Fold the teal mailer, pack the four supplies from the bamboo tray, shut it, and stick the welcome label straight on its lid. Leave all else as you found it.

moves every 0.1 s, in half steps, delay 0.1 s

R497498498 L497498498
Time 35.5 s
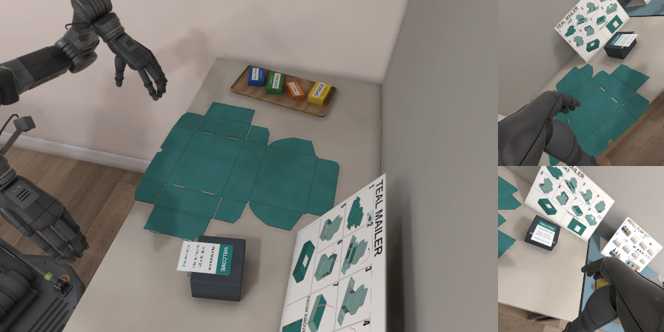C546 R418661360500600500591500459096t515488623i521606624m504606625r487607622l472604602e354628303 L433659474500600500409500542096t515512623i521394624m504394625r487393622l472396602e376665526

B501502500
B503508501
B507516502
L502500504 B510525504
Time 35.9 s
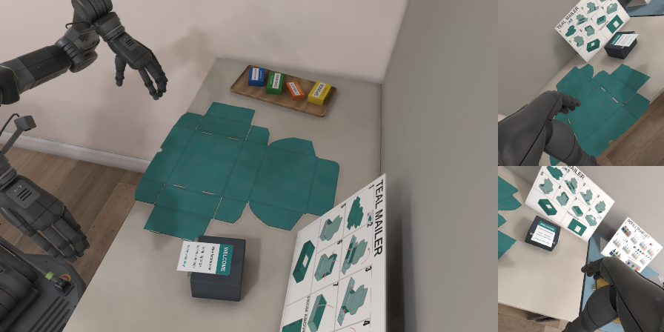C546 R419661361500600500591500459096t515488623i521606624m504606625r487607622l472604602e356628306 L435658475500600500409500541096t515512623i521394624m504394625r487393622l472396602e378665528

B513533505
B516541506
R501498503 B519547506
B521552507
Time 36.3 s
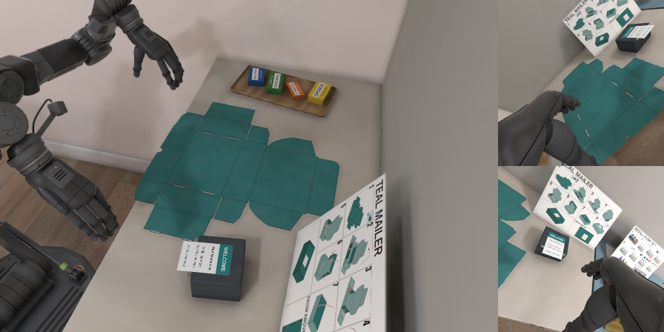C546 R433661376500600500592500460096t515488623i521606624m504606625r487607622l472604602e370628318 L447659490500600500408500540096t515512623i521394624m504394625r487393622l472396602e388665541

B523557508
B524560508
B525563508
B525563508
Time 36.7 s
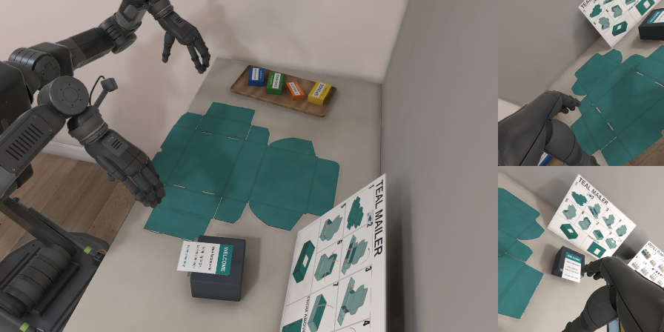C546 R453661397500600500593500463096t515488623i521606624m504606625r487607622l472604602e392628338 L464659512500600500407500538096t515512623i521394624m504394625r487393622l472396602e404665562

B525564509
B525562509
B525561509
B523557508
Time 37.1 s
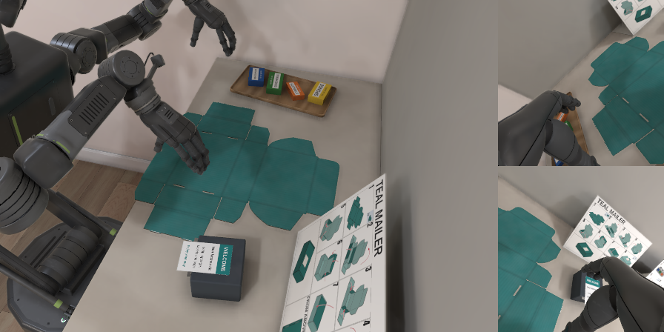C546 R473661421500600500594500465096t515488623i521606624m504606625r487607622l472604602e413628360 L481659535500600500406500535096t515512623i521394624m504394625r487393622l472396602e420665584

B521554507
B519547506
B517541506
B514534505
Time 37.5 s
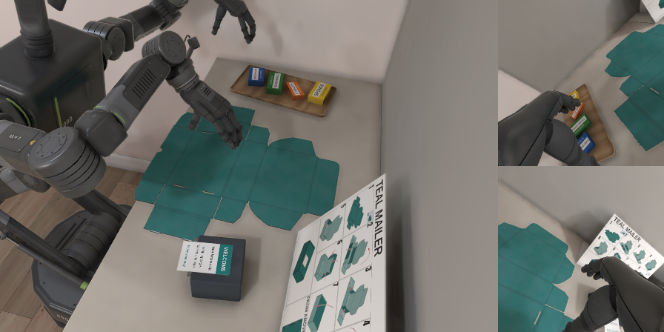C546 R489661439500600500594500467096t515488623i521606624m504606625r487607622l472604602e430628377 L495659554500600500406500534096t515512623i521394624m504394625r487393622l472396602e433665601

B511527504
B507518502
B504510501
hold
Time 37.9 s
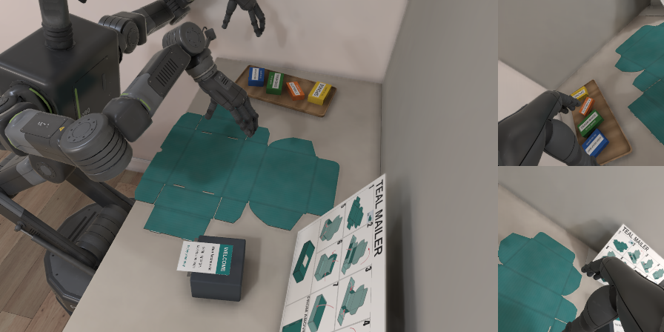C546 R495661447499600500595500467096t515488623i521606624m504606625r487607622l472604602e436628384 L500659562500600500406500533096t515512623i521394624m504394625r487393622l472396602e438665608

hold
hold
hold
hold
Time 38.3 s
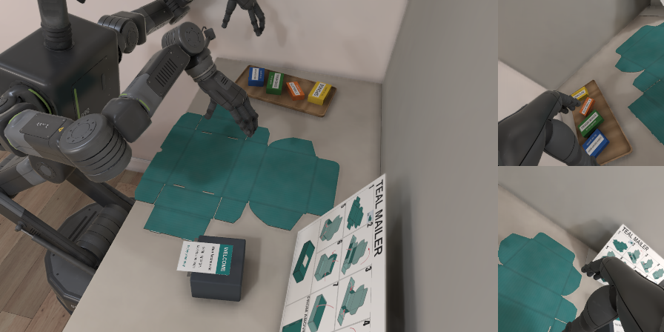C546 R495661446500600500595500467096t515488623i521606624m504606625r487607622l472604602e437628384 L500659561500600500406500533096t515512623i521394624m504394625r487393622l472396602e438665608

hold
hold
hold
R497498498
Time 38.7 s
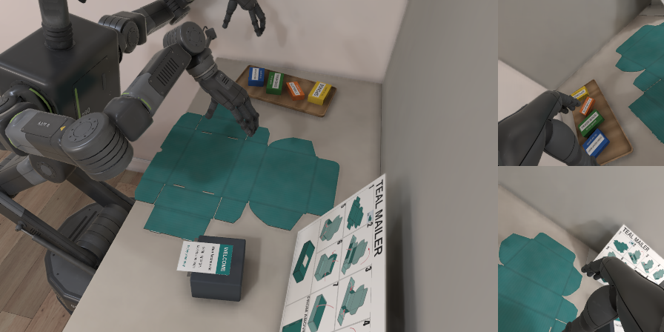C546 R495661447500600500595500467096t515488623i521606624m504606625r487607622l472604602e437628385 L500659562500600500406500533096t515512623i521394624m504394625r487393622l472396602e438665608

R497500501502500501500
R494502506506498501500
R492506514512498503500e499506495 L498498499
R486512520519498507500e496506491
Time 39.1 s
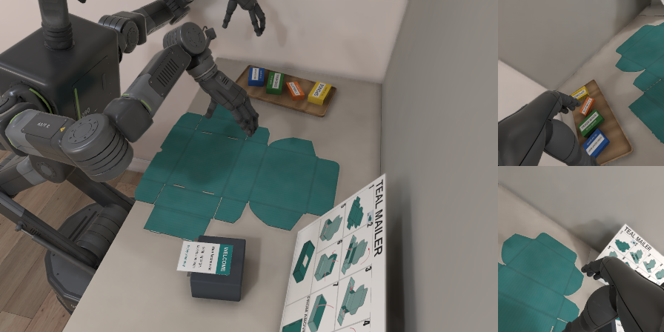C546 R495662448499600504595503468096t515488623i521606624m504606625r487607622l472604602e437629384 L500659562500600500406500533096t515512623i521394624m504394625r487393622l472396602e438665608

R481516528527496509500e496510488
R476518537534496513500e497516486
R472514544542496516500e496522484
R465510551551498519500e492522479
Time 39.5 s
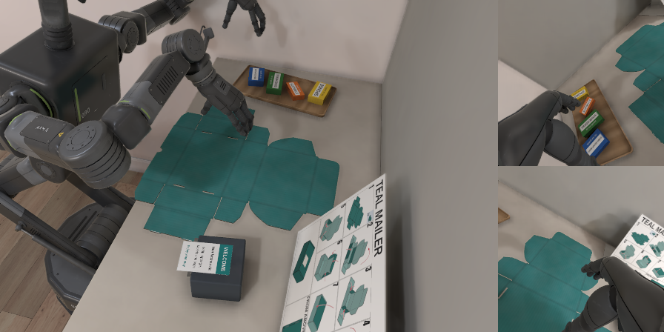C546 R490665456490596524595517472096t515488623i521606624m504606625r487607622l472604602e436632381 L500659562500600500406500533096t515512623i521394624m504394625r487393622l472396602e438665608

R457504556558500523500e488524474
R451494562563502526500e486526473
R449482562569506532500e485534470
R447468561578510537500e482536468
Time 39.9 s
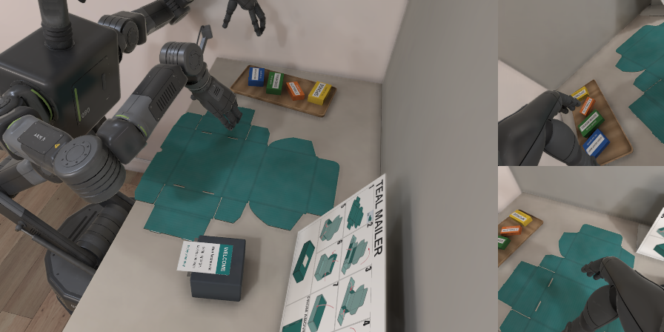C546 R481664469476575561589542484096t515488623i521606624m504606625r487607622l472604602e433637376 L500659562500600500406500533096t515512623i521394624m504394625r487393622l472396602e438665608

R448452555582514542500e478536466
R451432547587518550500e473538463
R459416534590522556500e472540465
R474400517593526563500e469542465
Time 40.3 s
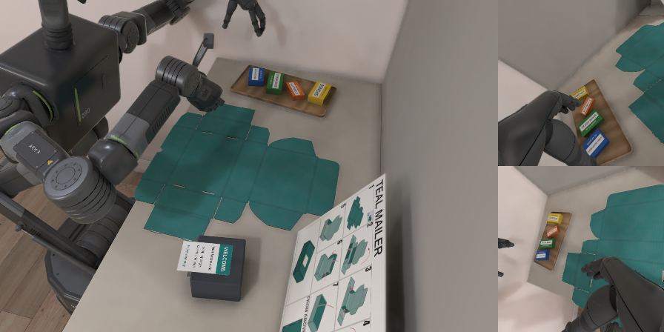C546 R472650480470521593570571507096t515488623i521606624m504606625r487607622l472604602e428644369 L500659562500600500406500533096t515512623i521394624m504394625r487393622l472396602e438665608

R491394495594528568500e467542466
R510390471597532575500e460544462
R528398445598536582500e455544462
R547412418595538587500e453542465
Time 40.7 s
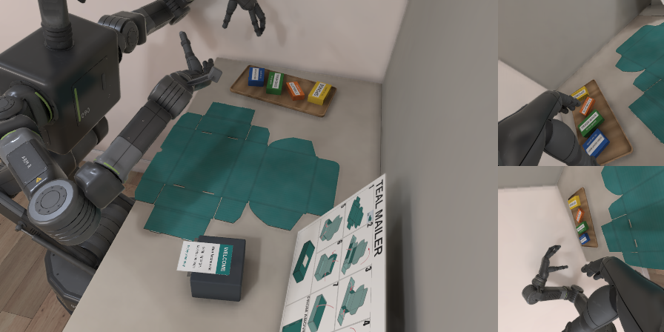C546 R475627476497452588538581545096t515488623i521606624m504606625r487607622l472604602e421652362 L500659562500600500406500533096t515512623i521394624m504394625r487393622l472396602e438665608

R561434399593536590500e452540467
R569460385590536591500e454536472
R570486379584534593500
R563508379579528589500
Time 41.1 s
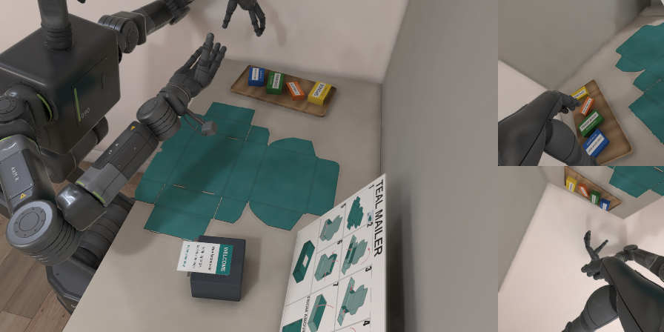C546 R490618454553427543510556582096t515488623i521606624m504606625r487607622l472604602e412658356 L500659562500600500406500533096t515512623i521394624m504394625r487393622l472396602e438665608

R555526381576526587500e455520478
R545546390571522584500
R537562396568522585500
R523574407567522582500e458512484
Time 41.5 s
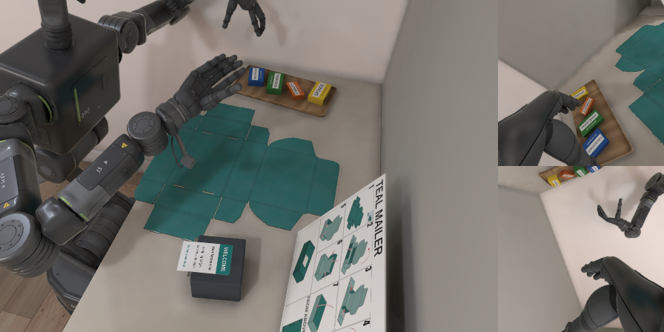C546 R501627431592460501504514599096t515488623i521606624m504606625r487607622l472604602e403660352 L500659562500600500406500533096t515512623i521394624m504394625r487393622l472396602e438665608

R508584416564522580500e461516488
R495594427562520579500e459516487
R481596438557518576500e459506487
R470596449554518577500e461504488
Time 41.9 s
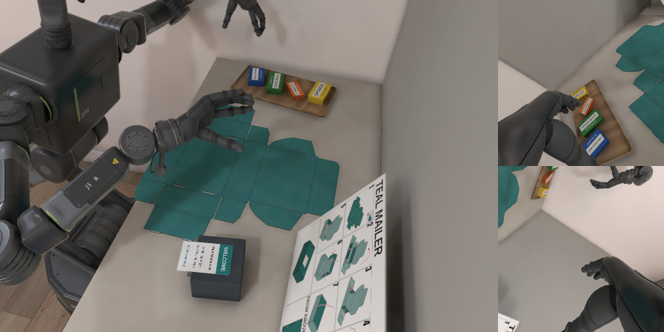C546 R501647415597516482521478595096t515488623i521606624m504606625r487607622l472604602e395663350 L500659562500600500406500533096t515512623i521394624m504394625r487393622l472396602e438665608

R460592462549516574500e462502489
R449586472547516570500e465500493
R441582481543514565500e465500493
R437570488539514563500e467500492
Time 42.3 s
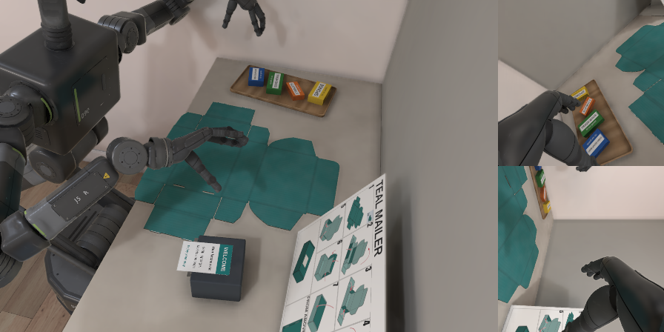C546 R492666409576563486544465582096t515488623i521606624m504606625r487607622l472604602e387663348 L500659562500600500406500533096t515512623i521394624m504394625r487393622l472396602e438665608

R435564496536512561500e471500494
R434552500533510555500e474498496
R435542503529508550500e474498496
R437536504524506545500
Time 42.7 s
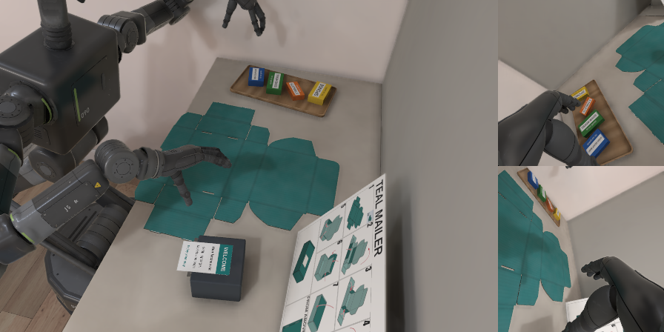C546 R478679410547588499563468571096t515488623i521606624m504606625r487607622l472604602e381663347 L500659562500600500406500533096t515512623i521394624m504394625r487393622l472396602e438665608

R444526504520506540500
R450522505517504534500
R457516505515504530500
R465510504512502523500
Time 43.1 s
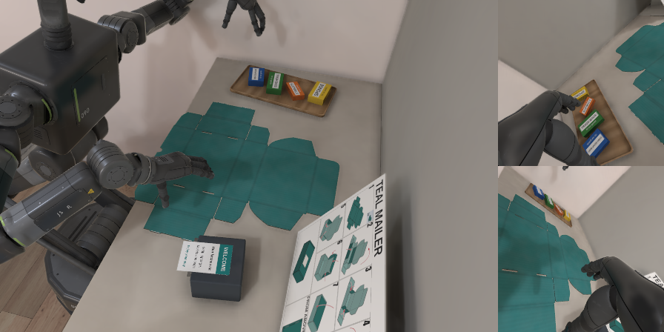C546 R467684411525596509572475565096t515488623i521606624m504606625r487607622l472604602e378662346 L500659562500600500406500533096t515512623i521394624m504394625r487393622l472396602e438665608

R475506503509502517500
R483504501505502510500
R490502501
R496500500501500503500
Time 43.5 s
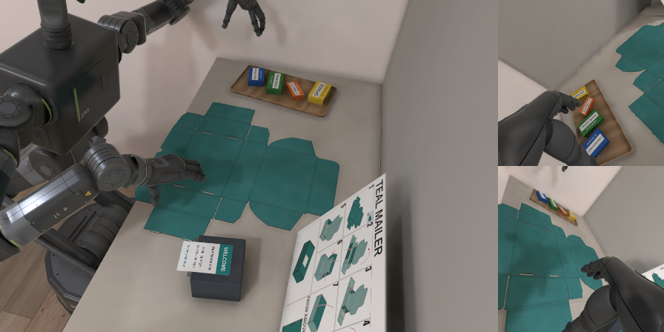C546 R463685412516598513575479563096t515488623i521606624m504606625r487607622l472604602e376662346 L500659562500600500406500533096t515512623i521394624m504394625r487393622l472396602e438665608

hold
hold
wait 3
R499496497
hold
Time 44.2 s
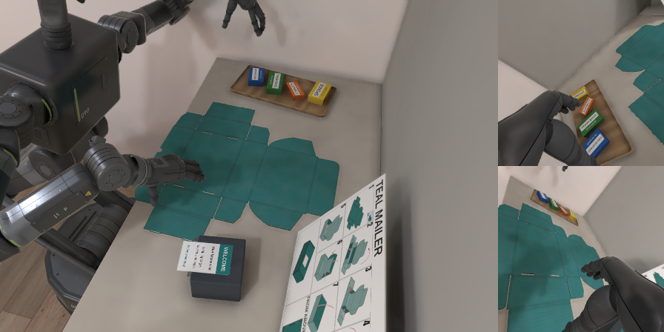C546 R463685412516598513575479563096t515488623i521606624m504606625r487607622l472604602e377662346 L500659562500600500406500533096t515512623i521394624m504394625r487393622l472396602e438665608

hold
R498500499
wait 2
Li499500500m500507500r500502500
Li497500500m500533494r500520501l501508504
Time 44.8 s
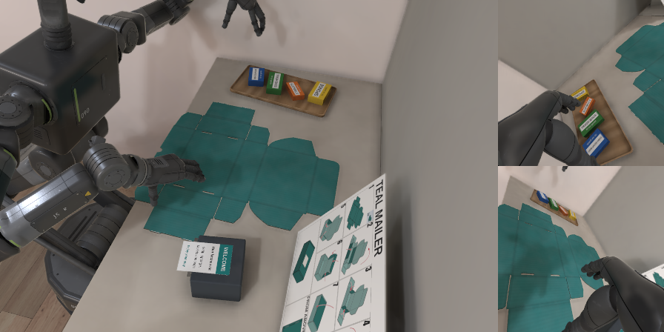C546 R463685412516598513575479563096t515488623i521606624m504606625r487607622l472604602e376662346 L500659562500600500406500533096t515512623i521394624m504395625r487393622l472396602e438665608

Li495500500m501556473r501552487l503537506
Li495500500m502552456r502563458l507561486
Lm502529460r502544447l507556457
Lm501509477r502516459l505528452
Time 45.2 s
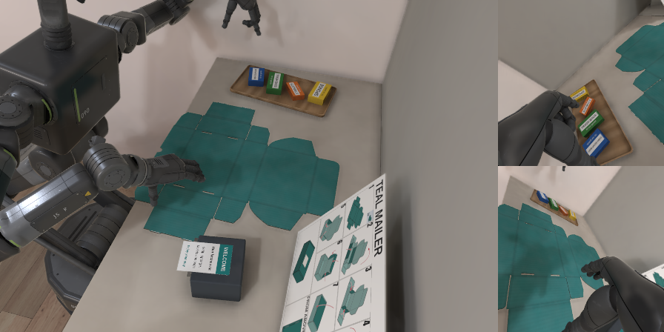C546 R463685412516598513575479563096t515488623i521606624m504606625r487607622l472604602e376662346 L500659562500600500406500533072t515512623i516395624m506455585r489459585l478457591e438665608

Lm501503491r501502485l501504471
Lm500501494l500499493
Lm500500496r500500498l500500498
Lr500500498l500500498
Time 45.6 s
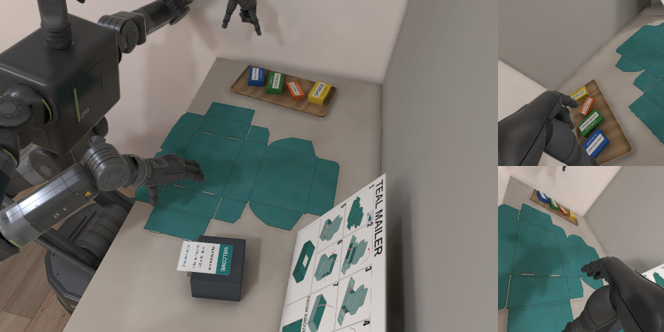C546 R463685412516598513575479563096t515488623i521606624m504606625r487607622l472604602e376662346 L500659562500600500406500533072t515512623i515395624m506457575r490461569l479461561e438665608

Ri499500500m500496500 Lr500500498l500500498
Ri498500500m500476497r500484501l500495502 Lr500500498
Ri496500500m501449480r500456492l502471507
Ri495500500m502444456r502437465l506442492 Lr500499499
Rm502464456r503451448l507441464
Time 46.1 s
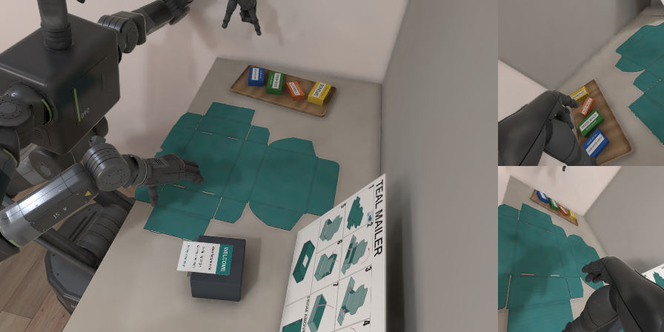C546 R463685412516598513575479563084t515488623i518605624m505568615r487576619l473587608e376662346 L500659562500600500406500533072t515512623i515395624m506457574r490461566l479461560e438665608

Rm501487472r502477456l505465455
Rm501497491l501491468
Rm500499495r500500495l500501486
Rr500500498
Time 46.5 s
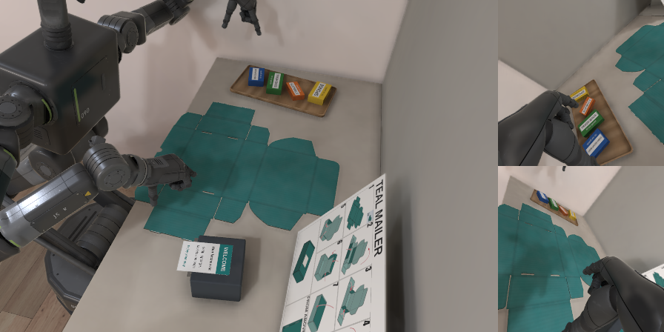C546 R463685412516598513575479563071t515488623i515604624m506544578r490540570l478539565e376662346 L500659562500600500406500533072t515512623i515395624m506457574r490460566l479461560e438665608

Rr500500498l501500496
R499504497t500505501i500495501r500501497 L499502497500502500500t500495502i500511502
R500514493500496500500t500511501i500489501 L499508495498506499500t500489502i500517500
R499534486499492502500t500512501i500488500 L497520486498512499500t500489501i500516497
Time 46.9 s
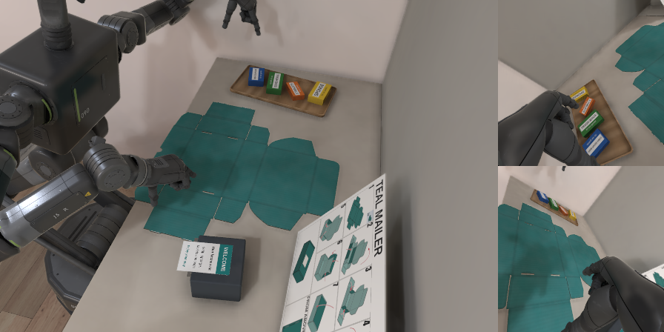C546 R463686412516598513574479564063t515493624i515598626m506544575r490540567l479539560e376662346 L500660561500600500406500534062t515508624i515405625m506457574r490460566l479461560e438666608

R501554479499488502500t500511499 L496530479497520498500t500489500i500512490
R500574472497484501500t500510494i500492491 L496544472498528496500t500491496i501511484
R502586469497482501500t500512487i500489484 L496554467496536495500t500490490i500506490
R500584469496482502500t500512484i500490484 L496562465496538495500t500488483i500503493
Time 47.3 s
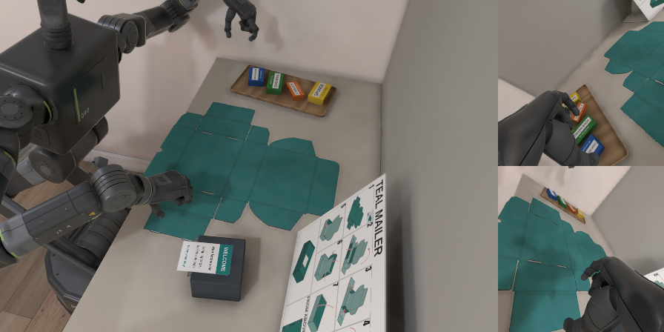C546 R463699407513598513568481571040t516508619i515583618m506544575r490541567l479539560e374666347 L499668557502600498413503550040t516493621i516421611m506457574r490460566l479461560e437675606

R501570475498484503500t501509494i500498499m500500499r500500499 L497566463493540496500t501489489i500501500
R500548481499488502500t500513496i501489496m500500497r500500497l500501498 L497566463493540496500t500489502i502511495m500500498r500500498l500499498
R499526490t499501499i500498499m500500499r500500499l500500499 L497564463493540496500t499501501i500501498m500499500r500500499l500499500
R499510495t500508496i502490493m500500498r500500498l500500499 L495564462496540495500t499499499i500501500m500500499
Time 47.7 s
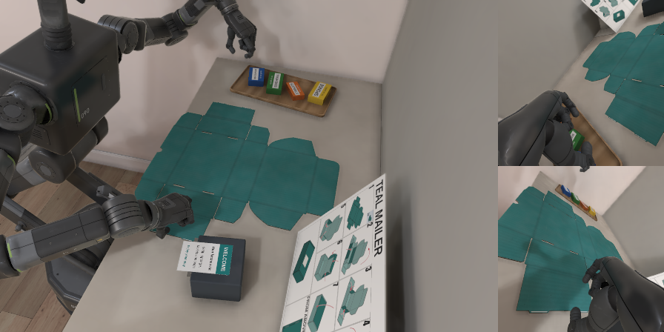C546 R463710403511598514562482576022t516521610i516572610m506544573r490540565l479539558e374669347 L499681549503600493430507571025t516482615i517428607m506456573r490460565l479461559e435686603

R499502497t501496497i500505498m500500502r500500501l500500501 L495564462496540495500t500502492i499494500m500500501r500500501l500500501
Rt501496498 L496566465494540494500
L497566463493540496500i500498499
Rr500500501 L497564463493540496500
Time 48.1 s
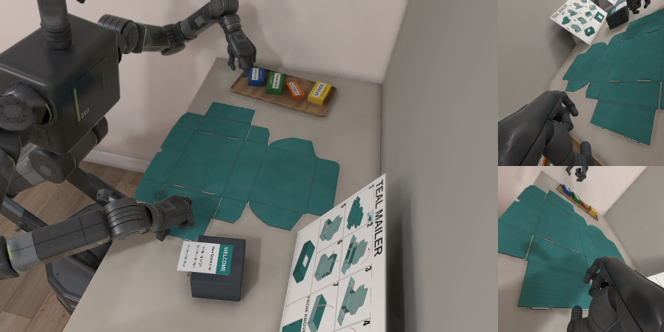C546 R463710403511598514562482576029t516517607i516577608m506544574r490540566l478539559e373669347 L498694542504599488452512587029t516483607i516422607m506456574r490460566l479461560e433694599

L497564463496540495500
L496558467494538494500
L497552470496534495500
L497540477497526498500
